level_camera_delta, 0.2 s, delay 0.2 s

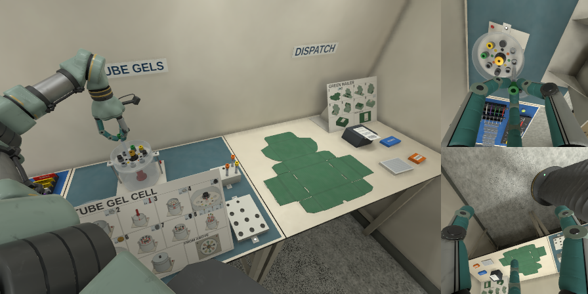R 541 204 -95, 0 100 0, -84 0 54, 142, tips 0 -82 147, 71 41 147, -71 41 147. L -361 395 527, 0 100 0, 90 0 -44, 12, tips 0 13 146, 13 -8 146, -12 -7 146. Base. Head 33 40. Camera 1550, 0 65 76, 100 0 0

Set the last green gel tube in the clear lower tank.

R500500500500500500500 L501510500500500500488t500490495i487506493m513507492 B500500500
